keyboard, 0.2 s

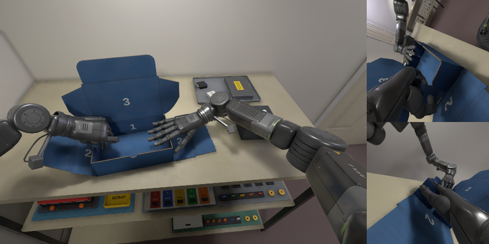R -23 529 386, -48 85 -21, -75 -52 -41, 48, tips 69 88 87, 34 147 92, 5 154 102, -23 145 97, -49 123 84. L -253 491 367, -1 92 40, -100 1 -5, 16, tips 19 -25 107, 17 -67 108, 7 -44 68, -10 -41 60, -22 -40 55. Base. Head -13 42. Camera 527, 1 73 69, 100 -2 0

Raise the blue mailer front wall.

R> x3 index 0 1 -1 L> x1 thumb -1 -1 1 middle -1 0 8 ring 0 1 5 little -1 1 3
